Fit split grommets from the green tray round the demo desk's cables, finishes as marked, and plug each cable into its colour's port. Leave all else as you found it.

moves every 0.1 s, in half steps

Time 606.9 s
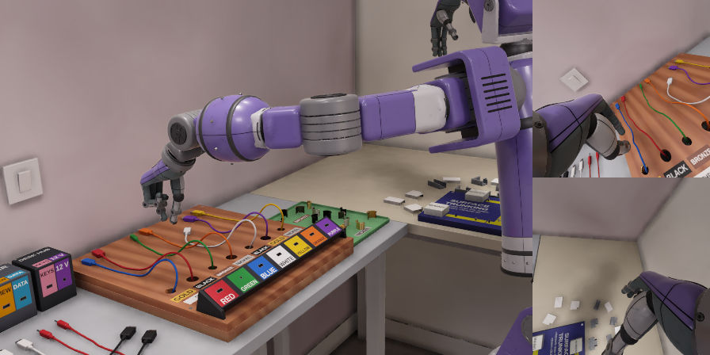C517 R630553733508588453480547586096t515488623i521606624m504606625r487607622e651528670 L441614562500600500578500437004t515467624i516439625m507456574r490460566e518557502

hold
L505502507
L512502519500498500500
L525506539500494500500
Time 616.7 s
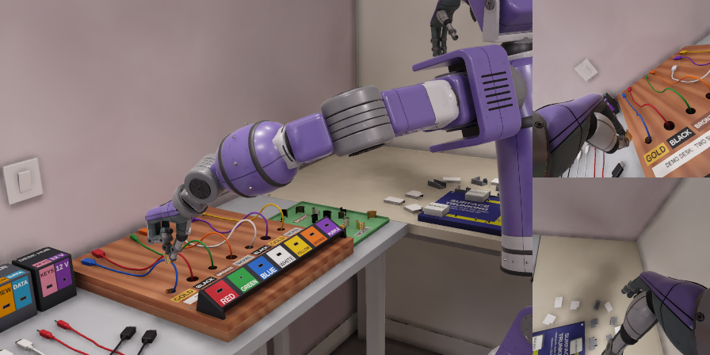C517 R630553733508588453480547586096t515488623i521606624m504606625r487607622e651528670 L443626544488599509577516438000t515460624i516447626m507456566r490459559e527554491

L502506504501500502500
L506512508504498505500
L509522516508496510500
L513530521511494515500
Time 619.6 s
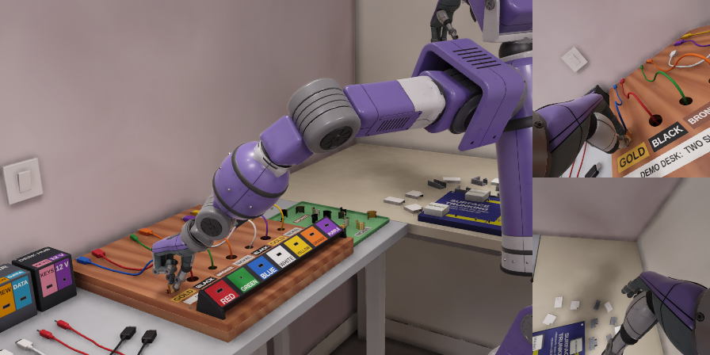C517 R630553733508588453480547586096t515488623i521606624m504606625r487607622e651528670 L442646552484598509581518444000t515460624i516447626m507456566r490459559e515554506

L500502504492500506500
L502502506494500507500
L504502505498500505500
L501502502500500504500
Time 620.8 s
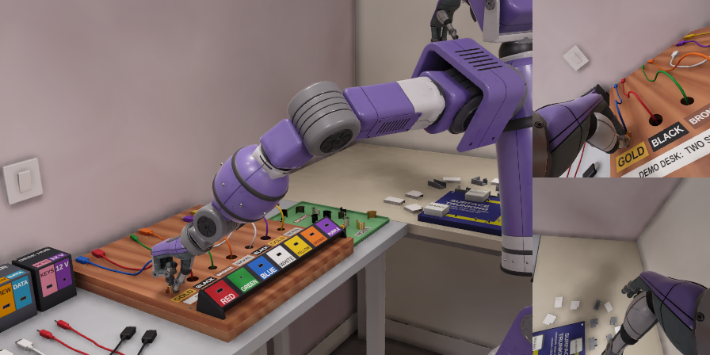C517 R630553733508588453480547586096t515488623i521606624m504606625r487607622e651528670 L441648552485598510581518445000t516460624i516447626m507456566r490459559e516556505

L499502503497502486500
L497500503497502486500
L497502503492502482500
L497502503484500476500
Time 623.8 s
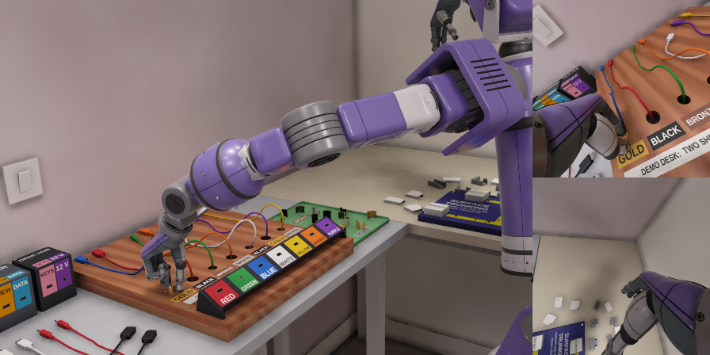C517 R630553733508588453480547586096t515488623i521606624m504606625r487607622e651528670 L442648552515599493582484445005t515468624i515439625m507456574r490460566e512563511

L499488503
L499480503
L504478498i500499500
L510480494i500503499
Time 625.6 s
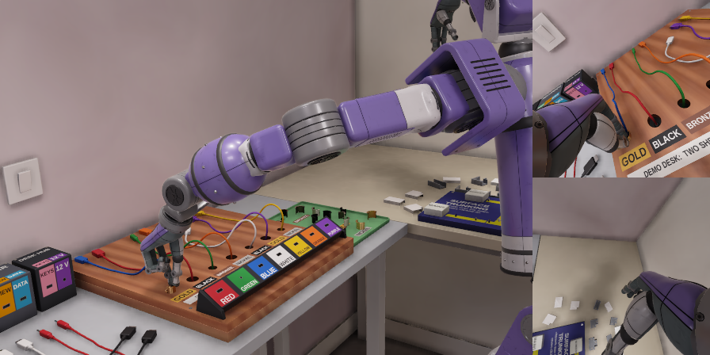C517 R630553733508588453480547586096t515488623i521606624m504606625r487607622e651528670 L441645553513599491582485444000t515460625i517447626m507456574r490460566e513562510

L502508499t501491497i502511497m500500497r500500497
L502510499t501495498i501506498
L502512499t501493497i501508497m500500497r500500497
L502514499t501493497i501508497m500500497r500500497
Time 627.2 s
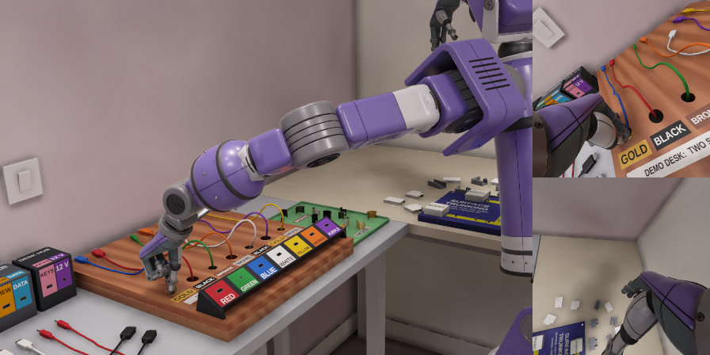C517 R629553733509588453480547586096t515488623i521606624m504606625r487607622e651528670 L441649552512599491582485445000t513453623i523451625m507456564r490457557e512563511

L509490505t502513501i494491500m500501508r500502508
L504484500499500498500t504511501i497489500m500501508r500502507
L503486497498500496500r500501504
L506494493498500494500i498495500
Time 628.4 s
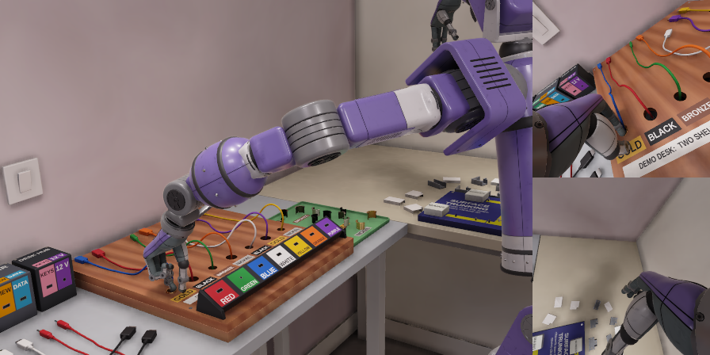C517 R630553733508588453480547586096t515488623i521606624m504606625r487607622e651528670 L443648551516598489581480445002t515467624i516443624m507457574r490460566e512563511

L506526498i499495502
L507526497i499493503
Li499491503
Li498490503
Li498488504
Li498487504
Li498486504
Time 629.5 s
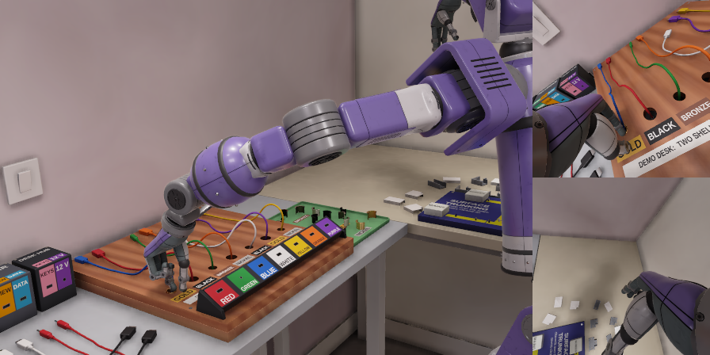C517 R630553733508588453480547586096t515488623i521606624m504606625r487607622e651528670 L444647551517598489581480445004t515467624i516440626m507457574r490460566e513562511

L498490494i498485502
L489484494500500500500i499494500
L477484501506500508500i500501499
L467492509511500517500i501507499
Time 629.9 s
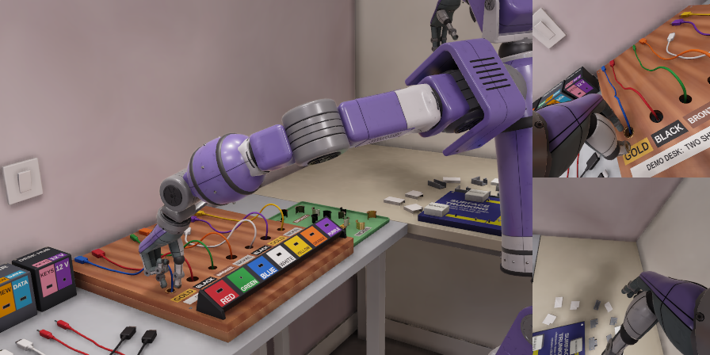C517 R630552733508588453480547586096t515488623i521606624m504606625r487607622e651528670 L440645551513599491582484444009t515467624i515430627m507457574r490460566e513562510

L464500517515500522500i501509499
L470502521517500525500
L483504518519500529500i500504499m499499500
L501504513519500531500
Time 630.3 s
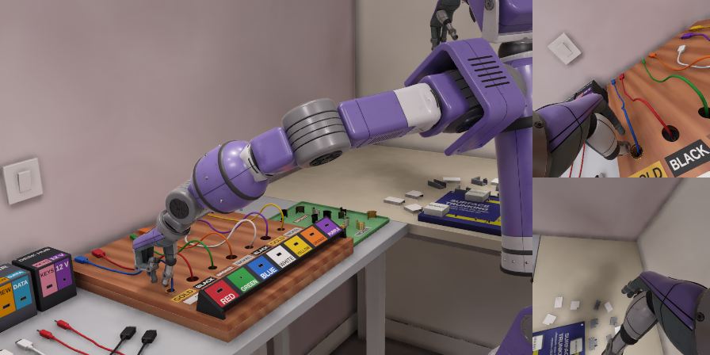C517 R630552733508588453480547586096t515488623i521606624m504606625r487607622e651528670 L434645555494600504582508444005t515468624i515439626m506457574r490460566e513562510

L509508507518500527500
L511510506516500524500
L508512503510500513500
L503514503
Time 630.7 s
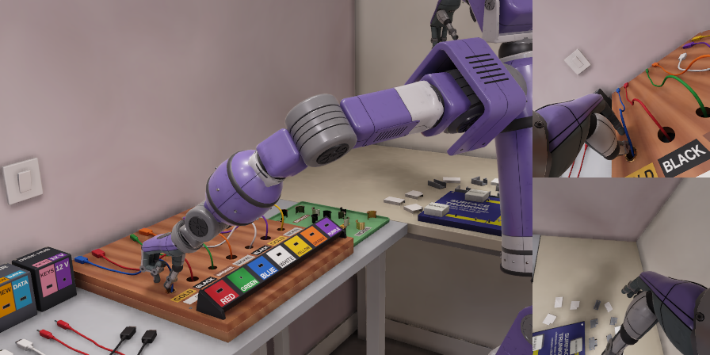C517 R630552733508588453480547586096t515488623i521606624m504606625r487607622e651528670 L436647556480597513580524445005t515467624i515439625m506456574r490460566e515560507

L501516502
L500518500
L501522502
L499526503
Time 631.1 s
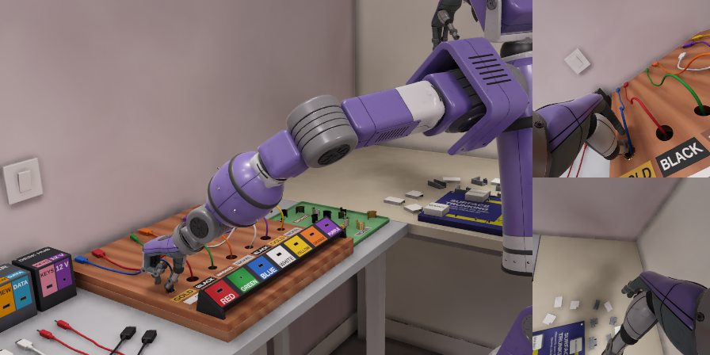C517 R630553733508588453480547586096t515488623i521606624m504606625r487607622e651528670 L436648556480597513580524446002t515465623i515439625m506456574r490460566e514561507

L499528503
L497528503t499503502
L497528503t499504502
Lt499505502
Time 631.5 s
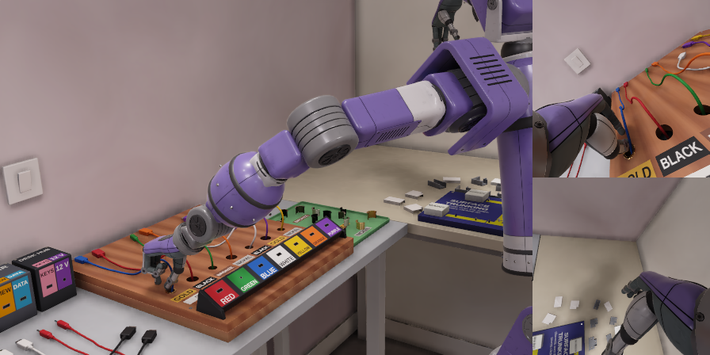C517 R631553733508588453480547586096t515488623i521606624m504606625r487607622e651528670 L436648556480597513580524446002t515464623i515439625m506456574r490460566e514561508

Lt499506502
hold
Lt499507503
L497528503500502500500
L497530503t499508503
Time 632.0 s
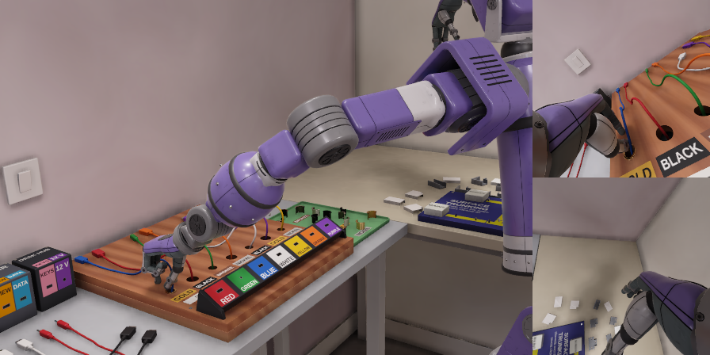C517 R631553733508588453480547586096t515488623i521606624m504606625r487607622e651528670 L436647556479597514580525446002t515465624i515439625m506456574r490460566e514561507

Lt499508502
Lt499509502
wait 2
Lt499510501
hold
Le495510513
Lt499510502e492506516
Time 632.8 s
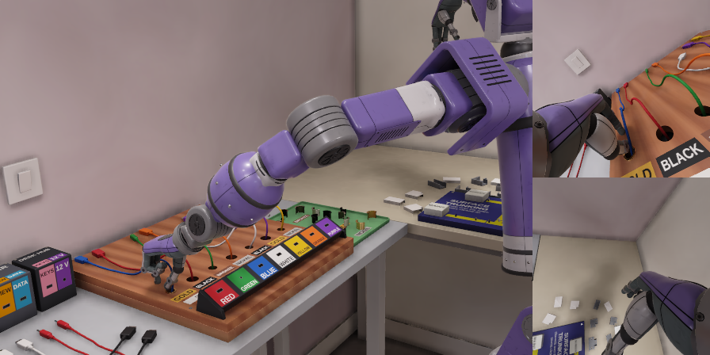C517 R631553733508588453480547586096t515488623i521606624m504606625r487607622e651528670 L436647557479597514580525446003t515466624i515439625m506456574r490460566e514561508

L499530503e491508515
Re496500500 Le489506515
Lt499511503e492504516
Lt500508502e490506517
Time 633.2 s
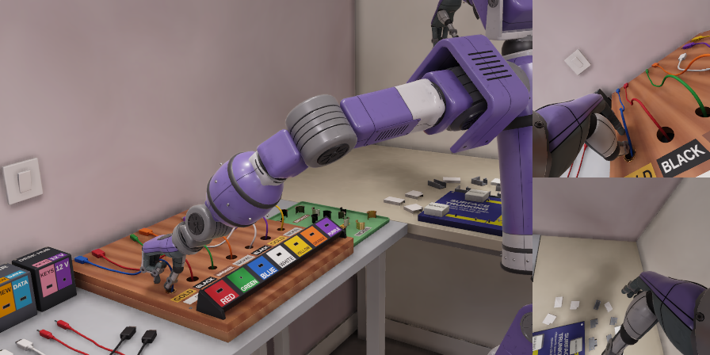C517 R630554733508588453480548586096t515488623i521606624m504606625r487607622e650528670 L436647556479597514580525445003t515466624i515439625m506456574r490460566e514561508

Le489502520
Le487500521
L498526501499504498500e487492525
Re498500501 L498516501496508495500e483480531
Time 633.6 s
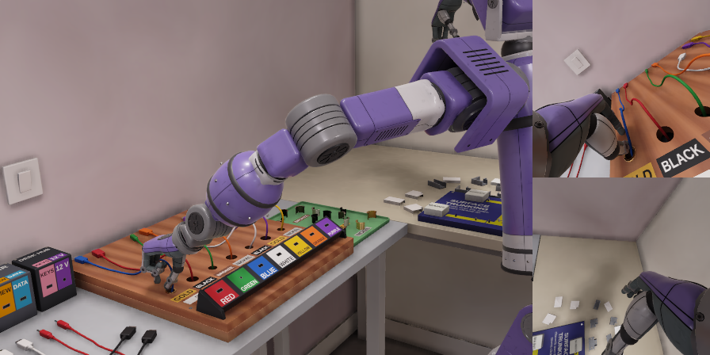C517 R630553733508588453480547586096t515488623i521606624m504606625r487607622e651527670 L436647557479597514580525445005t515467624i515439625m506456574r490460566e514561508

Re498502501 L496498500491516493500e474454547
Re500498500 L495474498487526490500e463416584
L499448507479540487500e454384625
L514426544470564480500t499503501e452370661
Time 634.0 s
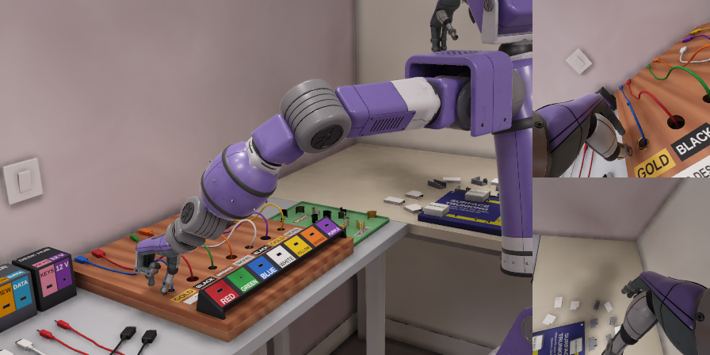C517 R630553733509588453480547586096t515488623i521606624m504606625r487607622e650528670 L433643549478597508578522441013t515475626i515439625m506456574r490460566e512553511

L538424582462584477500t500494499e460382675
L572466600459596480500t500492498
L584512582466590490500
L552534537483570507500t500497499
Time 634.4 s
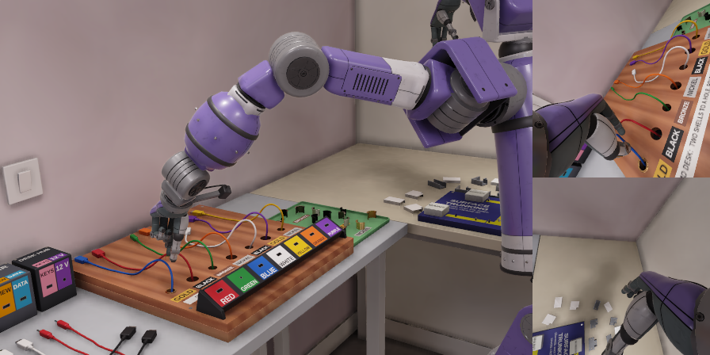C517 R630553734509588453480548586096t515488623i521606624m504606625r487607622e651527670 L442634563485599495534501406006t515469624i515439625m506456574r490460566e508536533

L522548506496552512500
L509552496499536507500
L502540499500520504500
L498524501
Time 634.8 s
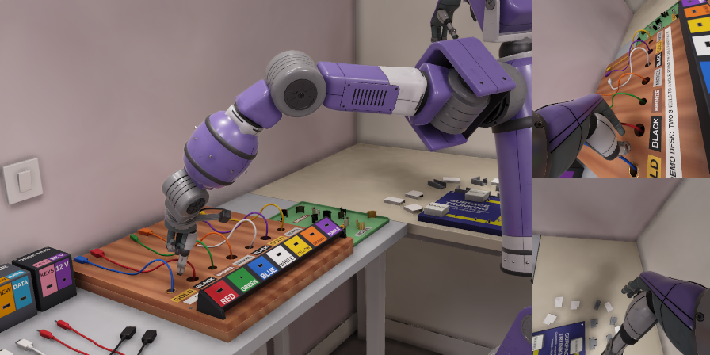C517 R630552733508588453480547586096t515488623i521606624m504606625r487607622e651527670 L445643563478597499506500400005t515468624i515439625m506456574r490460566e506545531

L500512500
L501506497500500500500
hold
hold
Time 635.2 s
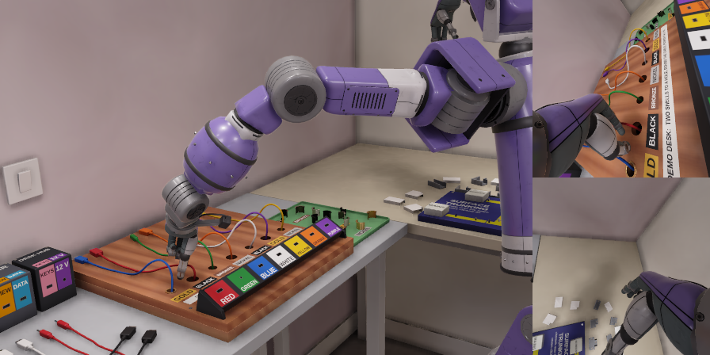C517 R630552733508588453480547586096t515488623i521606624m504606625r487607622e651527670 L445645563477597499505500400005t515468624i515439626m506456574r490460566e506547531

hold
Lt500497500i500504500
L500500500t500496500i500505500
Lt500496500i501506500
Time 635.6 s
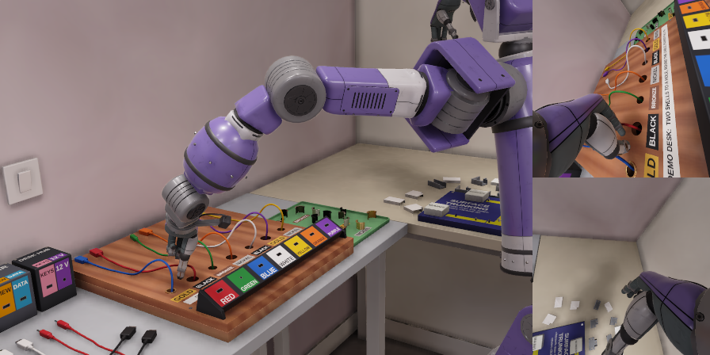C517 R630552733508588453480547586096t515488623i521606624m504606625r487607622e651527670 L445645563477597499505500400002t515465624i516442626m506456574r490460566e506547531

Lt500496500i501506500
Lt500496500i501506499
Lt500496500i501506499
Lt500496500i501505499
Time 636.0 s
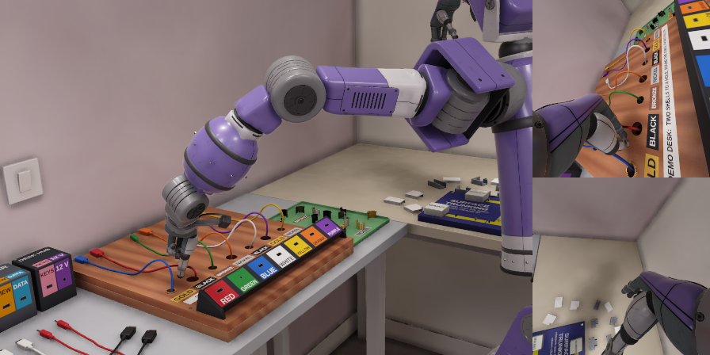C517 R630553733508588453480547586096t515488623i521606624m504606625r487607622e651527670 L445645563477597499505500400000t515461624i517448626m506456574r490460566e506547531

Lt500495500
Lt500494500i500505499
Lt500493500
Lt500493499i500502500
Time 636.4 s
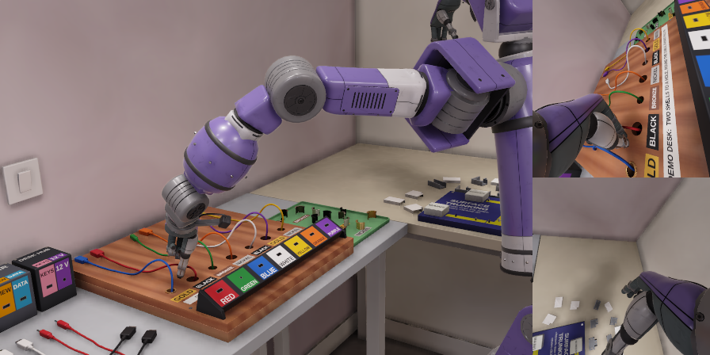C517 R630553733508588453480547586096t515488623i521606624m504606625r487607622e651527670 L445645563477597499505500400000t514460626i517448626m506456574r490460566e506547531

L503498503500498500500t501492497i501508498r500500499
L509494507500494500500t501487495i502513495m501500497r500500497
L516490513500488500500t502485495i503516494
L523490519500484500500m500500497r500500497
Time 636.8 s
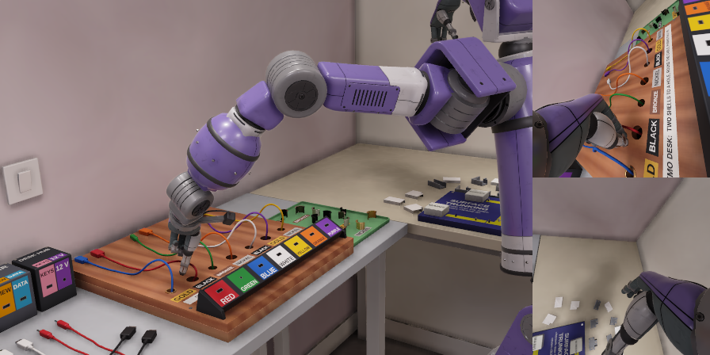C517 R630553733508588453480547586096t515488623i521606624m504606625r487607622e651527670 L447643565478597498510500400000t514458625i517448626m507456572r490460564e507544530

L528494521500484500500m500500497r500500497
L527498519500486500500m500500497r500500497
L519502516500488500500m500500497r500500497
L512504508500492500500m500500497r500499497
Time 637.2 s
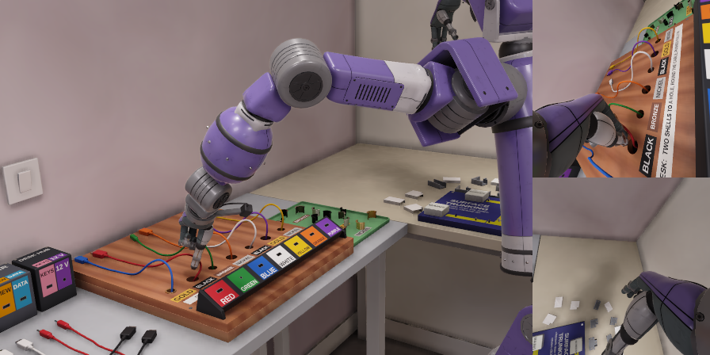C517 R630553733508588453480547586096t515488623i521606624m504606625r487607622e651527670 L452643569478597495521500402000t514457625i518448626m506456568r490460560e508539527

L506502504m500500497r500499497
Lm500500497
Lm500500497r500499498
Lm500499498
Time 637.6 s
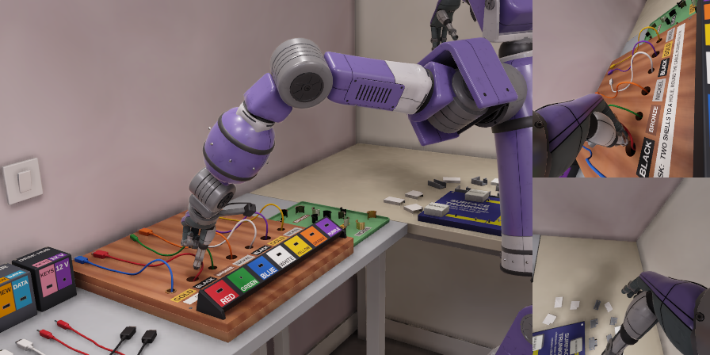C517 R630553733508588453480547586096t515488623i521606624m504606625r487607622e651527670 L453643569478597495522500402000t514457625i518448626m506456564r490459556e509539527

Lr499499499
Lm500499499r499498499
Lr500499500
Lt502491497i501511496m500501502r500500502
Lt501501499i499500499m500501506r500501505
Lt501509499i499492500m500501510r500503507
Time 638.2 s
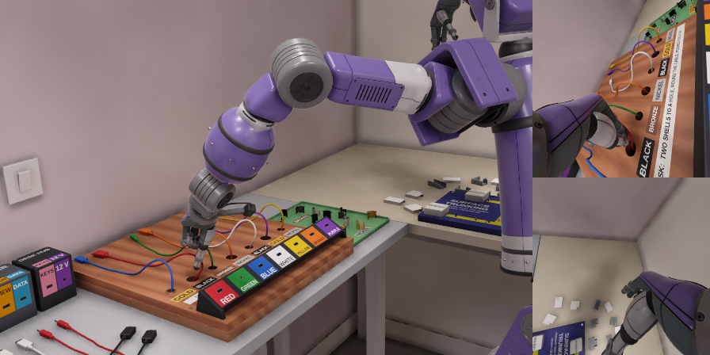C517 R630553733508588453480547586096t515488623i521606624m504606625r487607622e651527670 L453643569478597495522500402000t515459625i518447626m506456567r490458559e509539527

Lt500509499i498491500m500499507r500502507
Li498493500m500500505r500501505
Lr500500503
hold
L500498500
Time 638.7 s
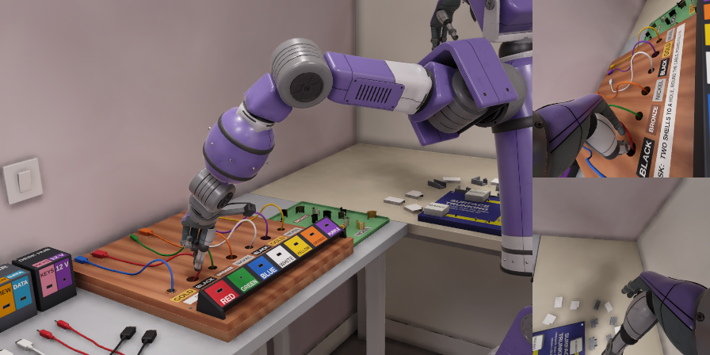C517 R630553733508588453480547586096t515488623i521606624m504606625r487607622e651527670 L453643569478597495522500402004t515467624i516440625m506456574r490460566e509539527

L500494500
L500486500
L503474501
L503462501
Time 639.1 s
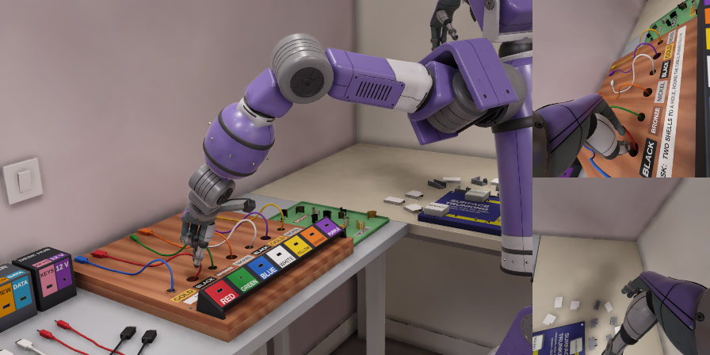C517 R630553733508588453480547586096t515488623i521606624m504606625r487607622e651527670 L453640569478597495522500402004t515467624i516440625m506456574r490460566e509537527

L504466500
L503478501
L502490499
hold
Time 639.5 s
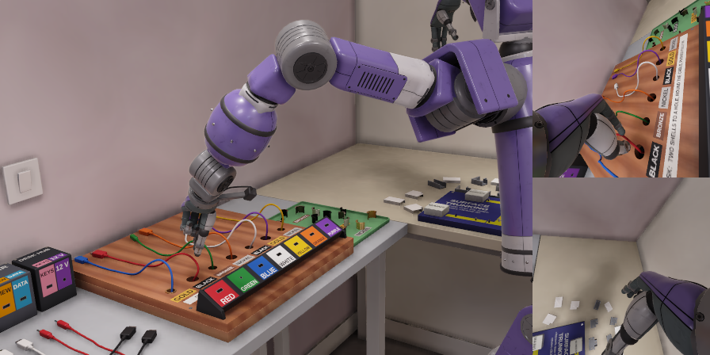C517 R630553733508588453480547586096t515488623i521606624m504606625r487607622e651527670 L454635569478597495522500402005t515467624i516440626m506456574r490460566e511532528

hold
L500492500
L498480501
L501460502
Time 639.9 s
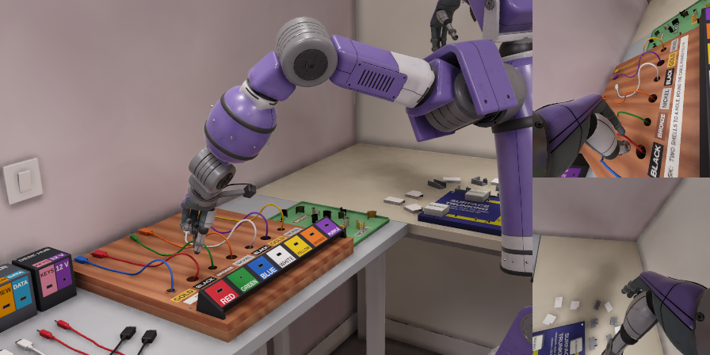C517 R630553733508588453480547586096t515488623i521606624m504606625r487607622e651527670 L453633569478597495522500402005t515467624i516440626m506456574r490460566e511530528

L505444507
L526442532500500496500
L549452560501500491500
L563468580502500488500
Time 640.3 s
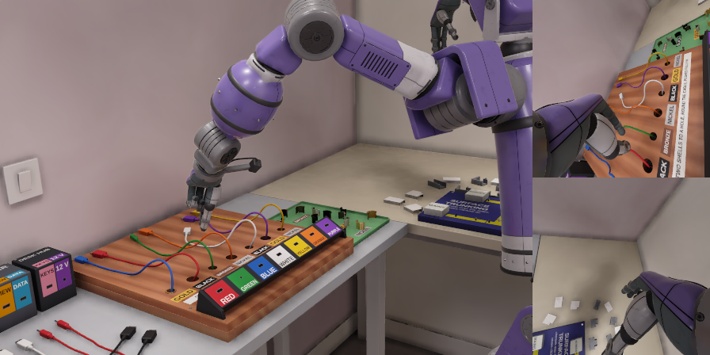C517 R630553733508588453480547586096t515488623i521606624m504606625r487607622e651527670 L459621576481598495522500402005t515467624i516439626m506456574r490460566e516519533

L572480591504500488500e516464543
L576486594504500488500
L576486596504500488500
L576484594504500488500
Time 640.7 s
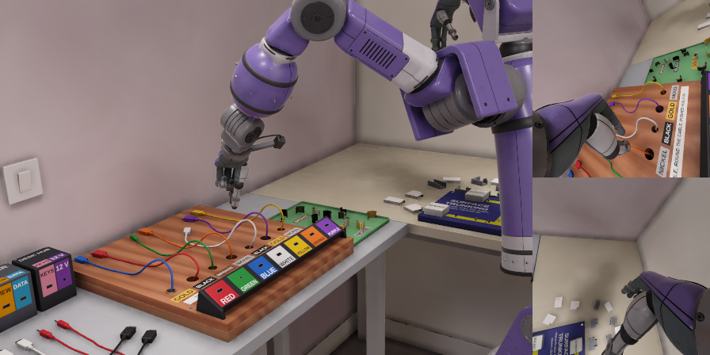C517 R630553733509588453480547586096t515488623i521606624m504606625r487607622e651527670 L475617596489599497522500403005t515467624i516439626m506456574r490460566e519513542

L576486594503500486500
L567488585504500488500
L561488574502500490500
L542492550501500493500
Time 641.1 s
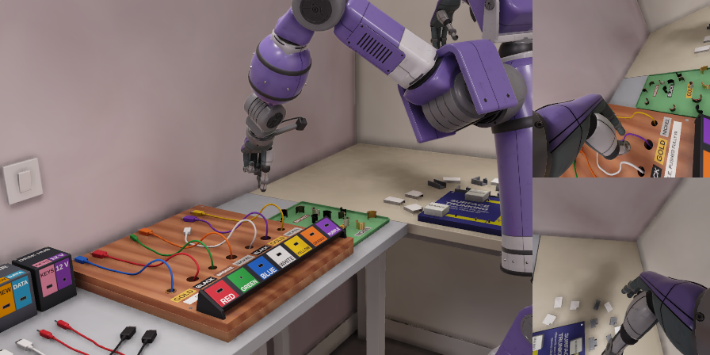C517 R630553733509588453480547586096t515488623i521606624m504606625r487607622e651528670 L491615614498600499522499403005t515467624i516439626m506456574r490460566e521509552

L524494531502500495500
L511498515
hold
hold
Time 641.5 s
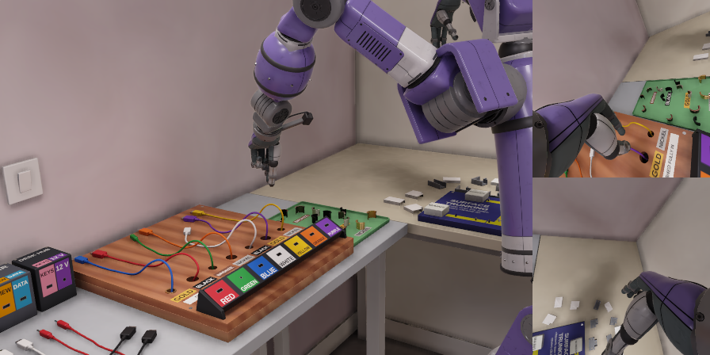C517 R630553733508588453480547586096t515488623i521606624m504606625r487607622e651528670 L494614619500600500523500403005t515467624i516439626m506456574r490460566e522509555

hold
L497498499
L488494496502498504500
L468484491504496509500
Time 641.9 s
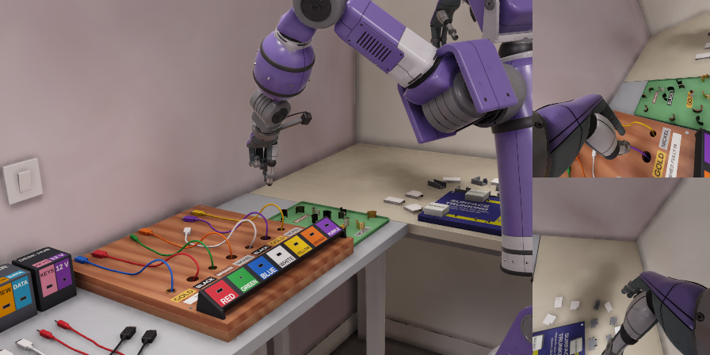C517 R630553733508588453480547586096t515488623i521606624m504606625r487607622e651528670 L492613618498600501523501403005t515467624i516439626m506456574r490460566e522509554

L446472485504492516500
L425460475505488522500
L407450463506484526500
L394442447505478528500
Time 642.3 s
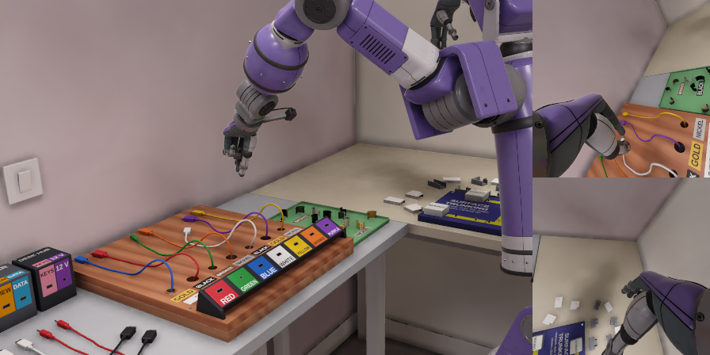C517 R630553733508588453480547586096t515488623i521606624m504606625r487607622e651528670 L474604612482598504532510406005t515467624i516439626m506456574r490460566e522509545

L387438430504474531500
L384438412501472530500e506514420
L387444393498470527500e505524413
L397456380496468521500e505538412
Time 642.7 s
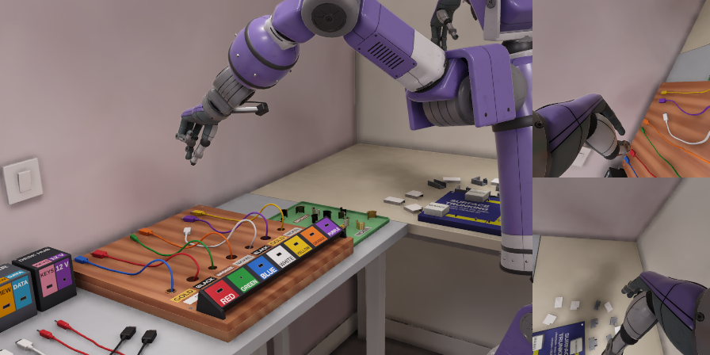C517 R630552733508588453480547586096t515488623i521606624m504606625r487607622e651527670 L449591592461592499549519415005t515467624i516439626m506456574r490460566e523510529

L411476368493468514500e504552410
L428492367490472506500e502558417
L446508373490476498500e499564425
L463534390489480489500e496572437
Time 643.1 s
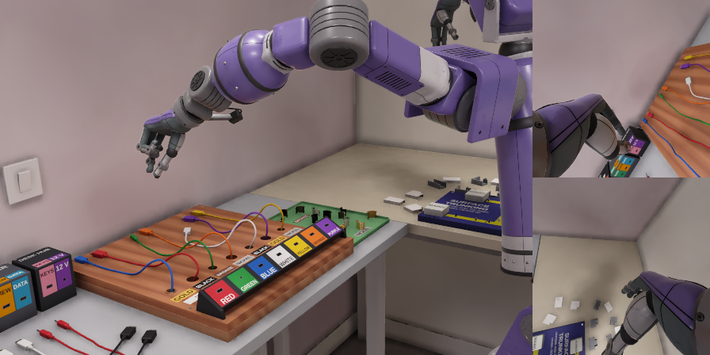C517 R630552733508588453480547586096t515488623i521606624m504606625r487607622e651527670 L435591564461591485564515425005t515467624i516439626m506456574r490460566e523522511

L481552413491488482500e493576451
L496564437492498475500e490578465
L508568462493508473500e486576477
L517562484497514473500e487568488
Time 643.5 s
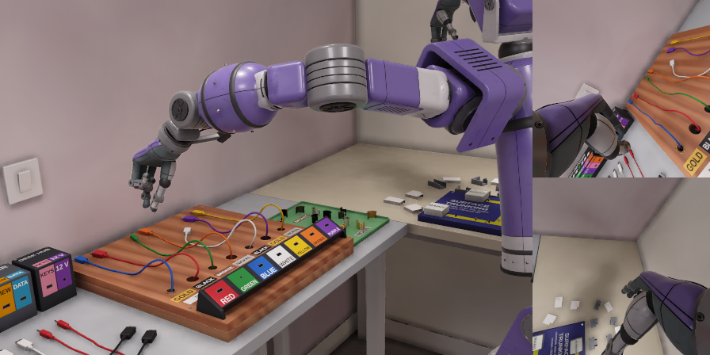C517 R630552733508588453480547586096t515488623i521606624m504606625r487607622e651528670 L435604552478596481565499424005t515467624i516439626m506456574r490460566e521539502

L521554504502518473500e486562497
L523546519503524477500e485552506
L526532531507528480500e484544509
L526524537509528481500e484540513
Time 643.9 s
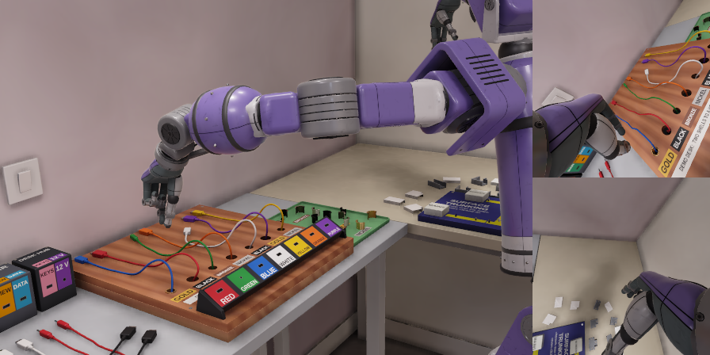C517 R630553733508588453480547586096t515488623i521606624m504606625r487607622e651528670 L441613557492599488549493413005t515467624i516439626m506456574r490460566e517551503

Re500500500 L523512540511528485500e483536518
L519506542511526489500e484526519
L517500541510526492500e484520519
L514498533508522494500e486516519
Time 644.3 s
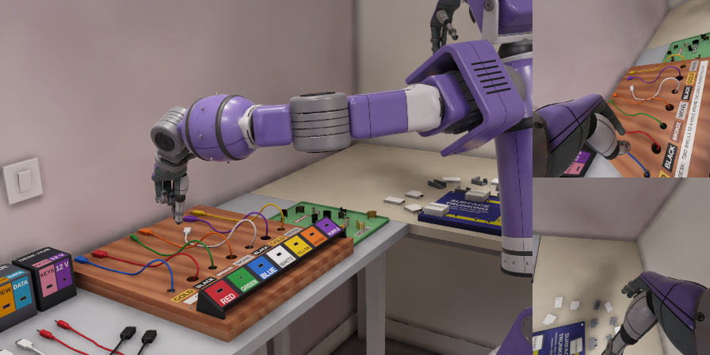C517 R630553733508588453480547586096t515488623i521606624m504606625r487607622e651528670 L446615566498600496530497405005t515467624i516439626m506456574r490460566e514557507

L511496528509518496500
L508496518506512498500
L505498511504506498500
hold
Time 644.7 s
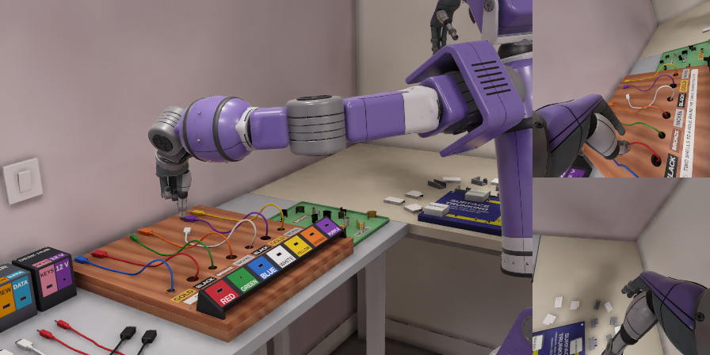C517 R630553733508588453480547586096t515488623i521606624m504606625r487607622e651528670 L447614570500600500522500403005t515467624i516439626m506456574r490460566e513558509

L501500502
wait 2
L509502511500498500500
L521504526499492498500
L540510550497482499500
